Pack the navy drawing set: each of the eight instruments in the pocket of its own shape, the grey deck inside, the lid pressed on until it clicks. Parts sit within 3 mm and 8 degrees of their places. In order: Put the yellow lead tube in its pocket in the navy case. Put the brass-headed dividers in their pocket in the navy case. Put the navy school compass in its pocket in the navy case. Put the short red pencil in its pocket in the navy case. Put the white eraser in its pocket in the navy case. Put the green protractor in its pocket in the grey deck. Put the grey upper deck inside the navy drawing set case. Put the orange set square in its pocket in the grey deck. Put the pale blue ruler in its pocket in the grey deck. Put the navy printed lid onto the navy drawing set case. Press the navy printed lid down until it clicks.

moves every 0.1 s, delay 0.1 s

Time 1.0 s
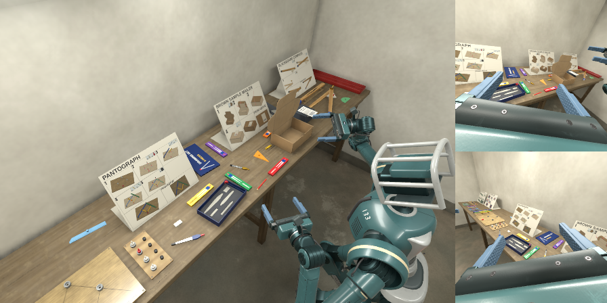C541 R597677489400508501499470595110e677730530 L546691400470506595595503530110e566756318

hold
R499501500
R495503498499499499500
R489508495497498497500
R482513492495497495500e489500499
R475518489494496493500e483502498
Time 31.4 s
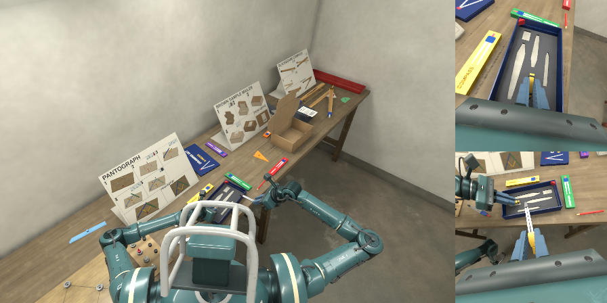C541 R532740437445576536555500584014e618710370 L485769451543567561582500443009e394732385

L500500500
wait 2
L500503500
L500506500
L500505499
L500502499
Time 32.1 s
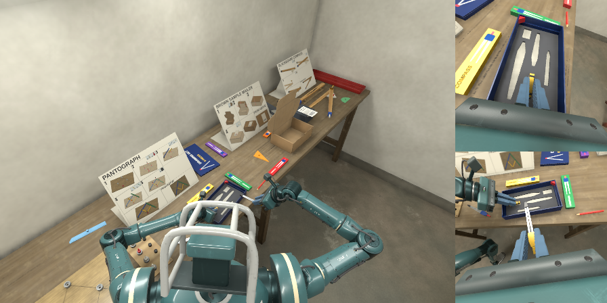C541 R532740437445576536555500584014e618710370 L485770451543567561582500443009e394733384

hold
hold
hold
L500500500500500500505
hold
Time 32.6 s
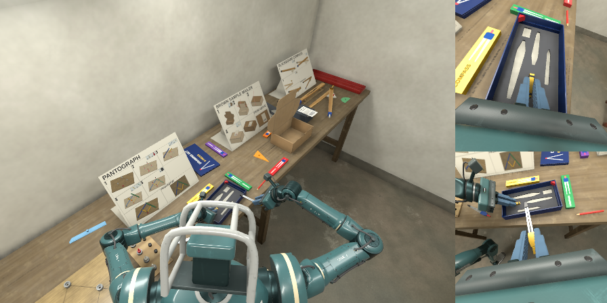C541 R532740437445576536555500584014e618710370 L485771451543567561582500443010e394733384

hold
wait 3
L500488500
L499476499500500500521e496484504
L496470493498503501500
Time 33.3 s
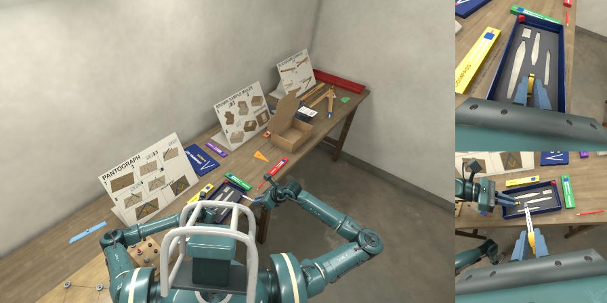C541 R532740437445576536555500584014e618710370 L485769451543567561582500443014e394733384

L492472486496507503500
L487480479494511504500
L484489473493514505500
L482495471493515507500
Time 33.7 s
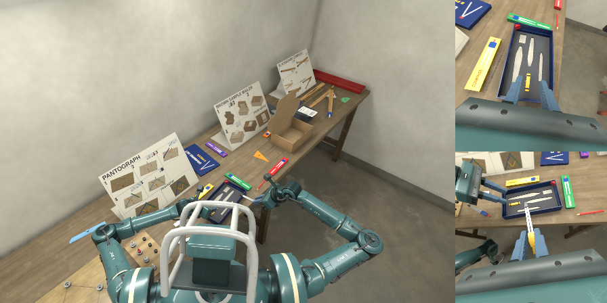C541 R532740437445576536555500584014e618710370 L482758445546571554576500435035e389723384

L482498470493515507500
L482501470493515507500
L482502470494515508500
L482503470495515508500
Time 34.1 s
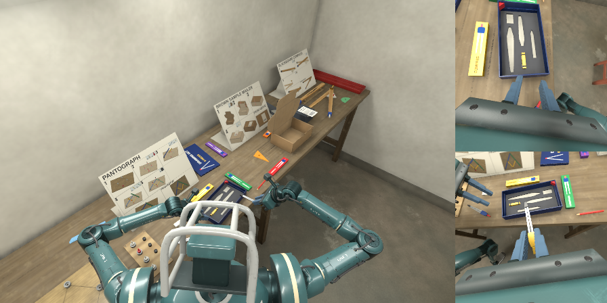C541 R532740437445576536555500584014e618710370 L474757432548580536560500420035e381718379

L481504470495515508500
L481505472495514509500
L484506476495513509500
L489510483497509505500
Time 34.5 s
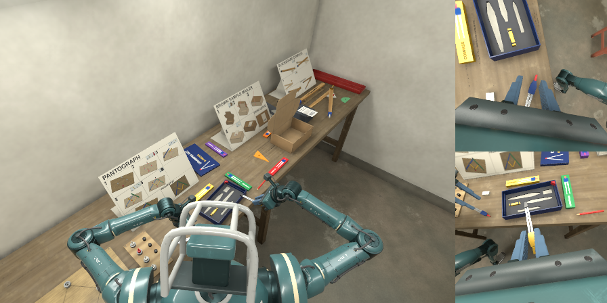C541 R532740437445576536555500584014e618710370 L466758420543588520542501409035e376715374

L493513491499504502500
L496510496
hold
hold
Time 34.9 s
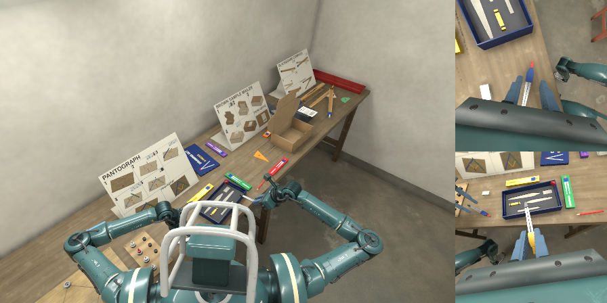C541 R532740437445576536555500584014e618710370 L462762415540590515534500406035e374716371

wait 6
L501500500
hold
hold
hold
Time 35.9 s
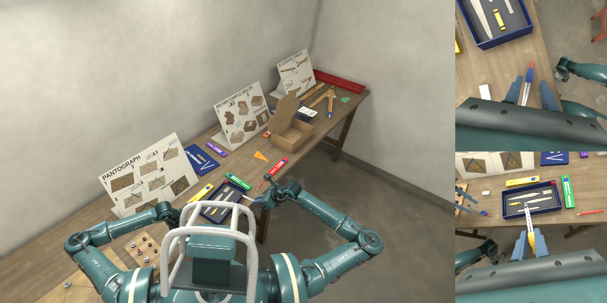C541 R532740437445576536555500584014e618710370 L463762415540590515534500406035e374716372

L504508502
L508516504
L508519504e507505507
L506517503
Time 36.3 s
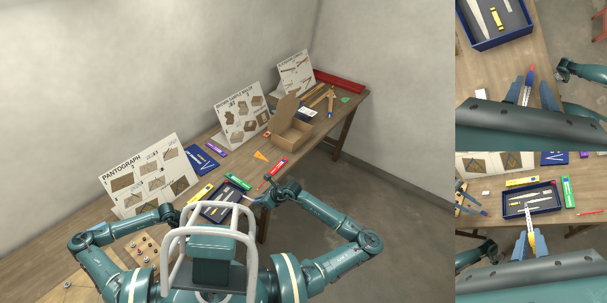C541 R532740437445576536555500584014e618710370 L465767416540590514534500406035e376717373

L504514502500500500500
L501512500
L500506500
L500502500
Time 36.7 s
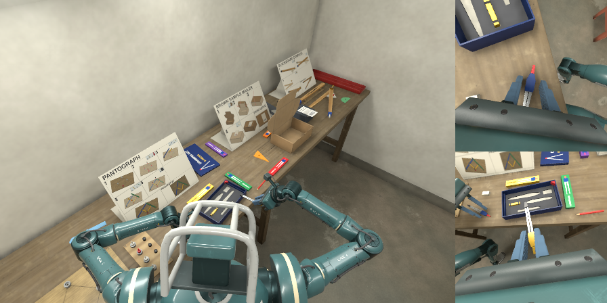C541 R532740437445576536555500584014e618710370 L466773417540591514534500406035e378719374

hold
hold
L500500500500500500477
hold
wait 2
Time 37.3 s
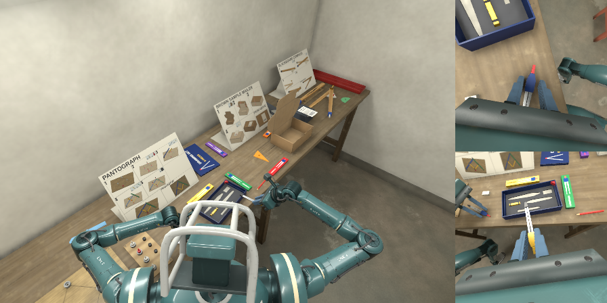C541 R532740437445576536555500584014e618710370 L466773417540591514534500406025e378720374

hold
hold
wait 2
R496501504500505500500 L499487500
R491503508500510500500 L497474501
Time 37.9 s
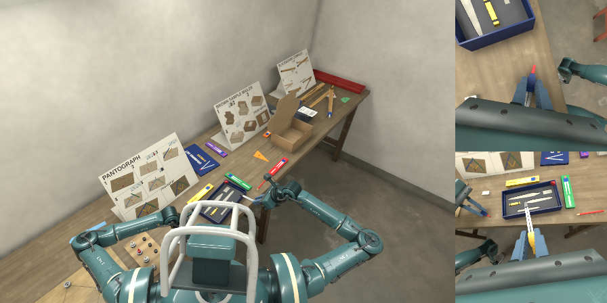C541 R532740437446576536555500583014e618710370 L466772417540591514534500406018e378720374

R487505511500514500500 L489464503
R485506514500517500500 L479461504
R484506515500518500500 L470463506
R483506515500519500500 L463469508
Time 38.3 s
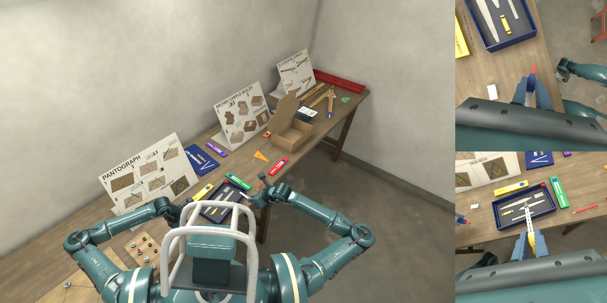C541 R526742442455576547572500569014e615711376 L460757418540590515534500406018e375714372

R484504516500519500500 L457480510
R484503515500519500500 L454487510
R484502514500519500500 L456485510
R485502514500519500500 L461478509
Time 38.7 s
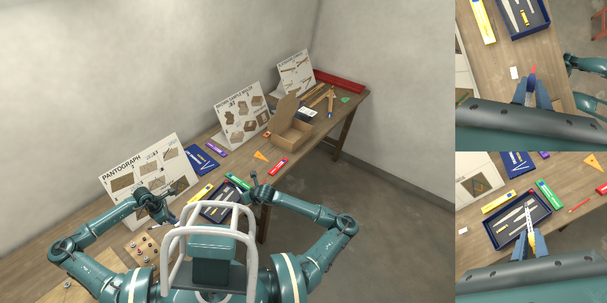C541 R519744449470576558588500547014e606713388 L441748422540590514534500406018e368710362

R485501514500519500500 L470479507
R485501513500518500500 L480484504
R485502513500518500500 L490491502
R485503513500519500500
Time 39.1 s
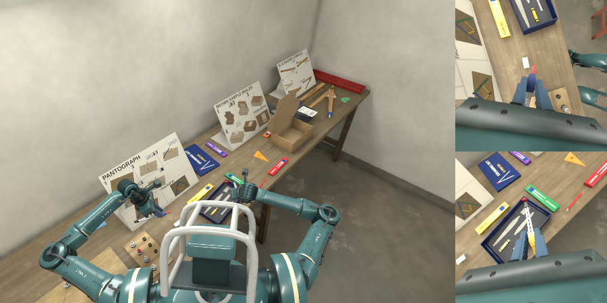C541 R513744455486576564598500521014e593714399 L430740425540590514534500406018e365708358

R486505512500519500500
R486506511500518500500e468500515
R487508510501518500500e467501513
R488510510501518500500e467502511
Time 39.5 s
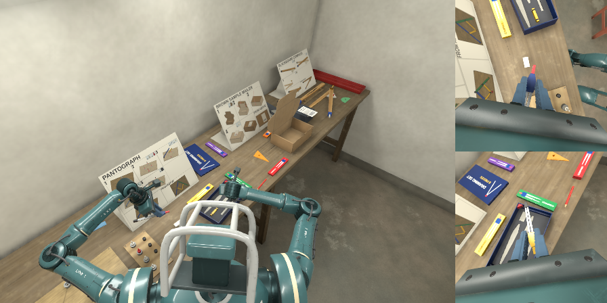C541 R508746460502576565600500496014e578714407 L430740425540591514534500406018e365707357

R489513509500518500500 Le499497500
R489514508500518500500
R489515507500519500500e466501506
R490515507500519500500e466496505
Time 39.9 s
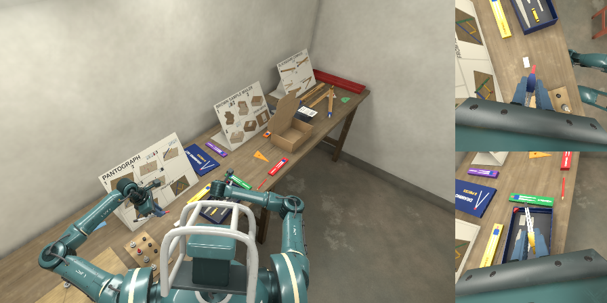C541 R502752465522575562594500466014e564716411 L430740425540591514534500406018e365707357

R491513506500518500500e469494503
R493513505500516500500e471493502
R494515504500510500500
R495516503
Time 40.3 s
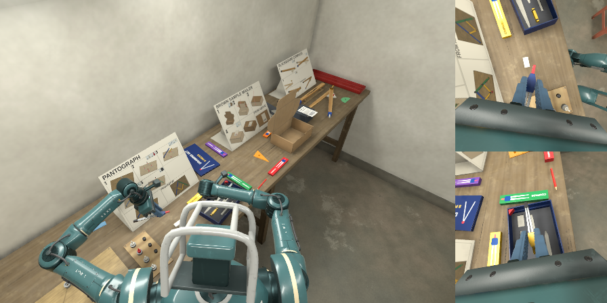C541 R499758468538575554582500443014e549714413 L430740425540591514534500406018e365707357

R497512502
hold
hold
hold
hold
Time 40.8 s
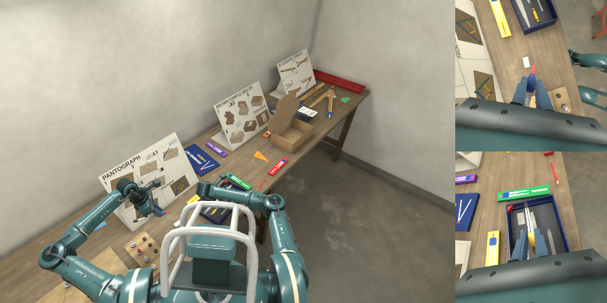C541 R498762468538575554582500443014e546716412 L430740425540591514534500406018e365707357

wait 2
R502510499501501500500
R503520498
R503523498500501500500
R502517499500501500500
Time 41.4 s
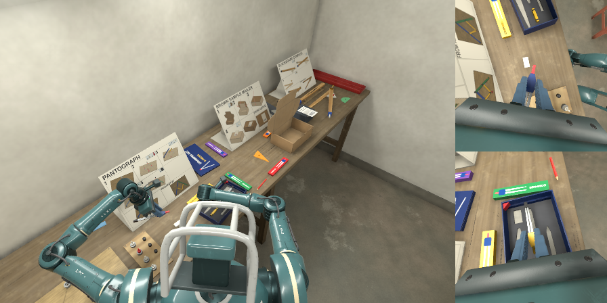C541 R498767468538575554581500442014e547718412 L430740425540591514534500406018e365707357

R501509499
R500503499
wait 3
R500500500
R500501499
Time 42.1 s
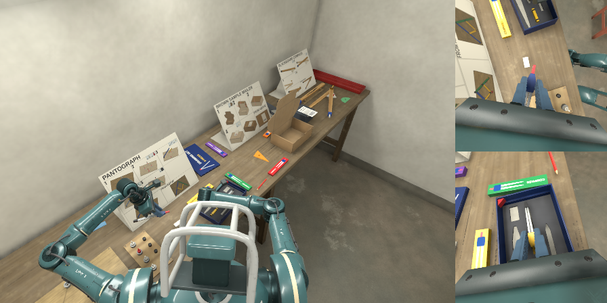C541 R499771467539575554581500441014e547720412 L430740425540591514534500406018e365707357

R499504499
R500506500
hold
hold
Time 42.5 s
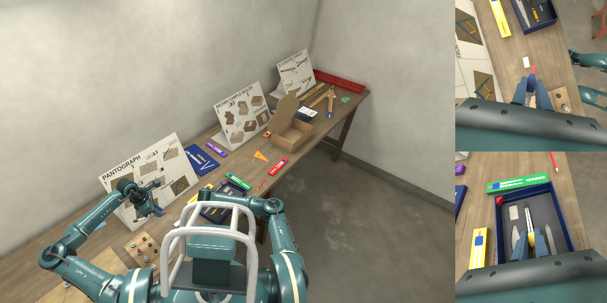C541 R499773467539575554581500441014e547721412 L430740425540591514534500406018e365707357

R500500500
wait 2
R500500500500500500510
R500500500500500500504
hold
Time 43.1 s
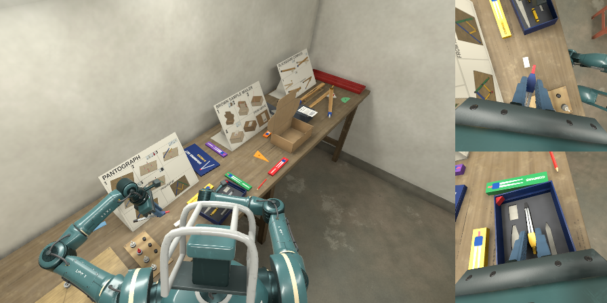C541 R499773467539575554581500441022e547721412 L430740425540591514534500406018e365707357

hold
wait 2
R500486500 L511503509500497500500
R502472501500500500506 L523505519500494500500
R511465507500500501500 L534507527500491501500
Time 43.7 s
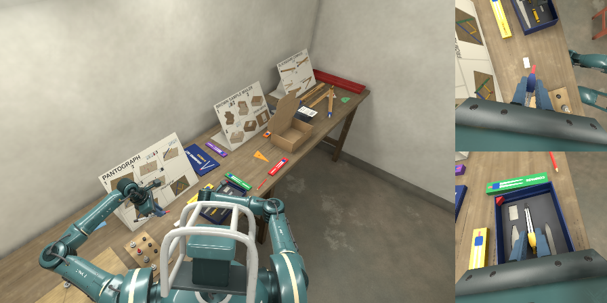C541 R499771467539575554581500441018e547720412 L431740426540590515536500407018e366707359

R523466512498500501500 L540508531500489500500e524498537
R535475519497500502500 L544507533501488500500e529497538
R542486524497500502500 L544505534501488500500e534497537
R546495526497500502500 L544503534501488500500e536496536
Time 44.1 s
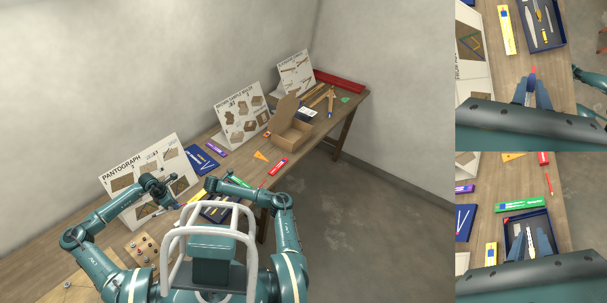C541 R508757472537577552581501441024e555713413 L448743439537591520549499413018e376707374

R546497527497500503500 L544501535501488500500
R546500526497501503500 L543505534501488500500
R546505525496501502500 L542511533501487500500
R545509525496500502500 L540518532501487500500
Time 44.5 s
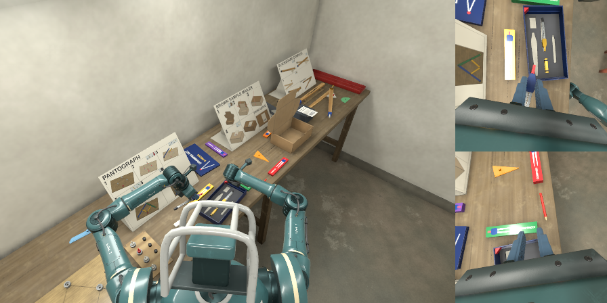C541 R528756483535581548580501441024e567711411 L467745453533591526563500423018e393705389

R541512524497500502500 L539523531501488500500
R529514517 L536528529501488500500
R516515509500500501500 L532530526501488500500
R506511503 L523528518501492500500
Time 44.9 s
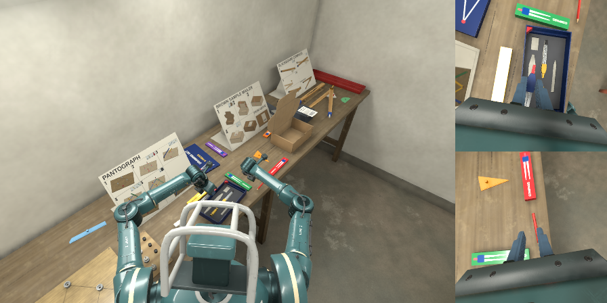C541 R545761492533584544580500440024e572713409 L484755466527591532576500435018e413708398

R502504501 L513522510501496500500
L504513504
hold
hold
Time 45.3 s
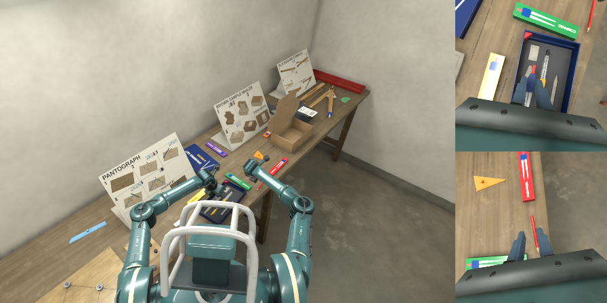C541 R546764493532584544580500440024e572714409 L490764471525590535581500442018e423713400

hold
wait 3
L498507502499499500500
L497513504
L498515503
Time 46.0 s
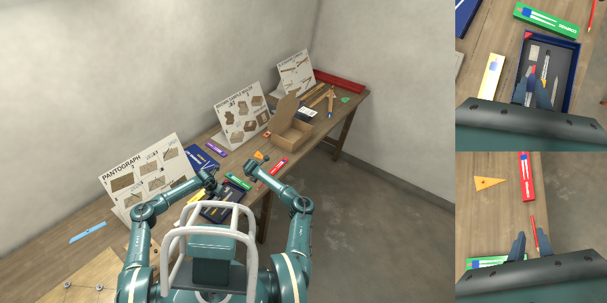C541 R546763493532584544580500440024e572714409 L490765471524591535581500442018e423713400

L500511501
L500506501
hold
hold
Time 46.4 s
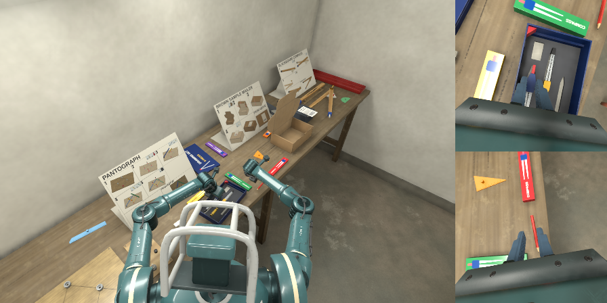C541 R546763493532584544580500440024e572714409 L489770472524591534582500442018e424716400

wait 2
L500503499
L500505499
L500505500
hold
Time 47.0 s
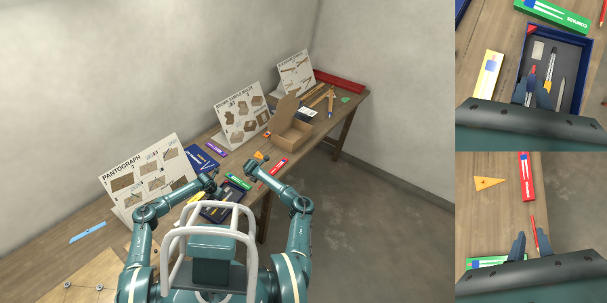C541 R546764493532584544580500440024e572714409 L489771472524591534582500442018e424716400

hold
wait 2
L500500500500500499510
L500500500500500499504
hold
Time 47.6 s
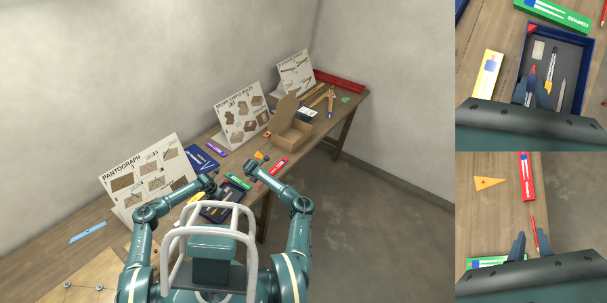C541 R546764493532584544580500440024e572714409 L489772472525591534582500442019e424717400

hold
hold
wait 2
R500496500 L500487500
R500493500 L498474499500500500514
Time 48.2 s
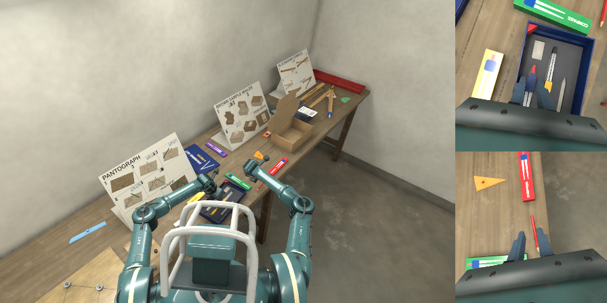C541 R546764493532584544580500440024e572714409 L489772472525591534582499442022e423717400

R500497500 L489466491501501499500
R500505500 L479468482503503498500
R500506500 L469476475504504497500
L464485471504504497500
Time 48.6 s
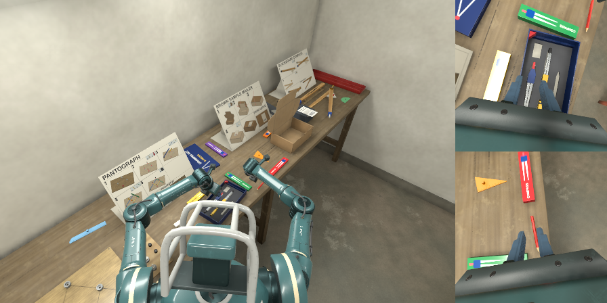C541 R546763493532584544580500440024e572714409 L485759469527589536581500441036e414711398

L462492468504505496500
L462496468504505496500
L461499468504505496500
L462500468505505495500
